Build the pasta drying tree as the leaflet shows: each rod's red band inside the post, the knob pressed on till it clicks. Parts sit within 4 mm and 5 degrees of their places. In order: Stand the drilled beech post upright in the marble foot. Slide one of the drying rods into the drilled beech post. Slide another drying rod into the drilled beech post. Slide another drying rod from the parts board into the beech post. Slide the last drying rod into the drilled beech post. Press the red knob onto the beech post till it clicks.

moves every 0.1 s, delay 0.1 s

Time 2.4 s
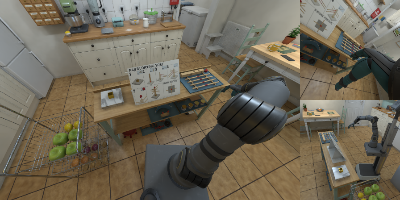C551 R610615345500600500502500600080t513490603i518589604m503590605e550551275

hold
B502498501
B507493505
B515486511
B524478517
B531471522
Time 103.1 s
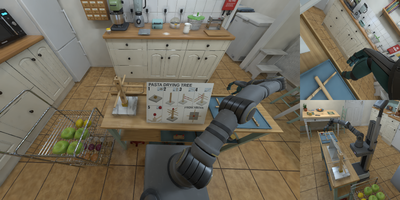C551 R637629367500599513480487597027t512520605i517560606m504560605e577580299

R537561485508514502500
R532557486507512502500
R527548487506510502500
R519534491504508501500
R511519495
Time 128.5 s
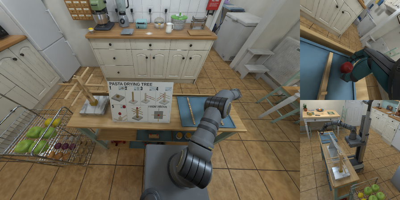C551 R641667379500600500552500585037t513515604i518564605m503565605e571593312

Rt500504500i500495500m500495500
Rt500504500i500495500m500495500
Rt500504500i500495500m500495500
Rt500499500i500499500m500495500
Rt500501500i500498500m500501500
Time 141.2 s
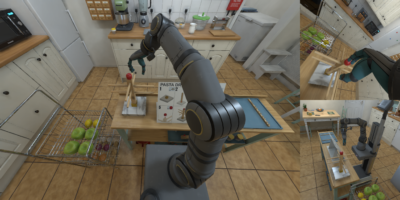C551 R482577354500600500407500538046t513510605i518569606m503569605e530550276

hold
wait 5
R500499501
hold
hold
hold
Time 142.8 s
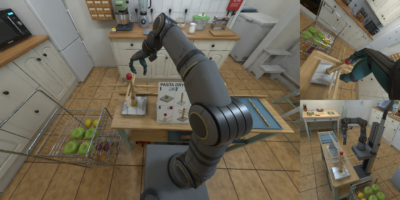C551 R483577353501600500408501538046t513510605i518569606m503569605e532549273

done
